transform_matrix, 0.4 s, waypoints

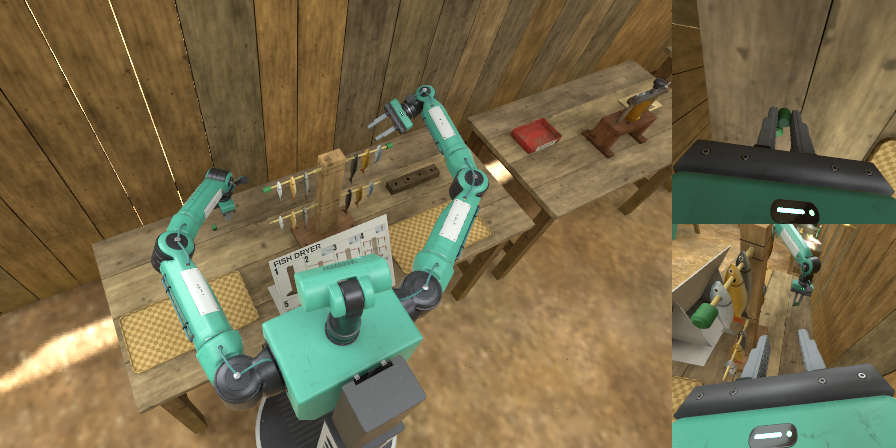R 659 -471 366, 0 93 -38, 90 16 40, 38. L 755 67 66, 0 0 -100, -100 1 0, 17. Base. Camera -218 246 1481, 45 -31 -84, -47 -88 8
right matrix: -0.434 0.901 0.002 0.659 0.342 0.164 0.925 -0.471 0.833 0.402 -0.380 0.366; gripper: 0.038
left matrix: -0.005 -1.000 0.005 0.755 -1.000 0.006 0.002 0.067 -0.002 -0.004 -1.000 0.066; gripper: 0.017
base: 0.000 0.000 0.000

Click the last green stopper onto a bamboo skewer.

right matrix: -0.358 0.934 0.006 0.695 0.674 0.254 0.694 -0.405 0.647 0.253 -0.720 0.402
left matrix: -0.005 -1.000 0.002 0.755 -1.000 0.005 0.003 0.128 -0.003 -0.002 -1.000 0.067; gripper: 0.000
